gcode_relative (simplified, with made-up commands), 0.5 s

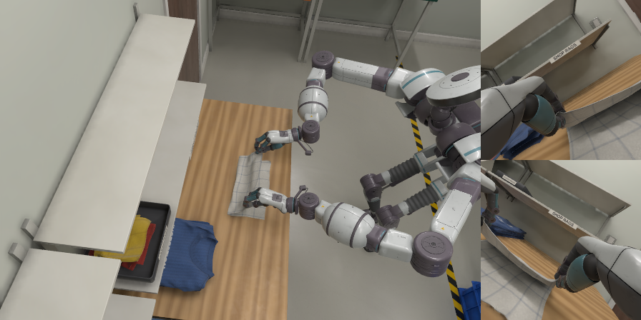R 847 -180 867, 62 -9 -78, 77 -11 63, 0, tips 18 50 154, 29 62 155, 6 60 154. L 958 81 862, 58 -25 -78, -72 31 -63, 0, tips 20 -53 151, 30 -68 155, 6 -68 153. Base. Camera 1257 766 2194, -19 -55 -81, -97 23 7

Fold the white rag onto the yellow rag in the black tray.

T1 G91 G1 X-25.3 Y10.3 Z-15.6 A0.4 B1.8 C0.1 S0.0
T2 G91 G1 X-23.2 Y10.2 Z-13.9 A0.9 B1.9 C0.1 S0.1
